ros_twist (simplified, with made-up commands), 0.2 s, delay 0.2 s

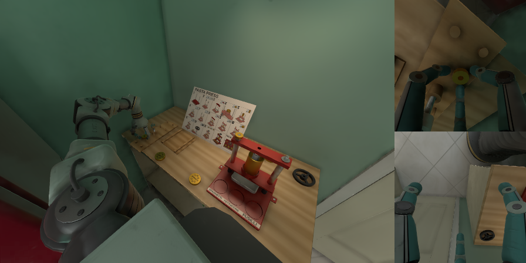R 399 -287 191, 0 0 -100, 37 93 0, 142, tips 0 -82 147, 71 41 147, -71 41 147. L 314 754 29, 0 0 -100, -94 35 0, 41, tips 0 29 146, 25 -14 146, -24 -14 146. Base. Head 44 39. Camera 86 61 595, 56 53 -64, 69 -72 0

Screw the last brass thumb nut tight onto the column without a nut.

right_twist: {linear: {x: 0.000, y: 0.000, z: 0.000}, angular: {x: 0.00, y: 0.00, z: 0.00}}
right_gripper: {position: 0.142}
right_thumb: {thumb_x: 0.000, thumb_y: 0.000, thumb_z: 0.000}
right_index: {index_x: 0.000, index_y: 0.000, index_z: 0.000}
right_middle: {middle_x: 0.000, middle_y: 0.000, middle_z: 0.000}
left_twist: {linear: {x: 0.000, y: 0.000, z: 0.000}, angular: {x: 0.00, y: 0.00, z: 0.00}}
left_gripper: {position: 0.044}
left_thumb: {thumb_x: 0.000, thumb_y: 0.000, thumb_z: 0.000}
left_index: {index_x: 0.000, index_y: 0.000, index_z: 0.000}
left_middle: {middle_x: 0.000, middle_y: 0.000, middle_z: 0.000}
cmd_vel: {linear: {x: 0.000, y: 0.000}, angular: {z: 0.00}}
head: {pan: 0.00, tilt: 0.00}
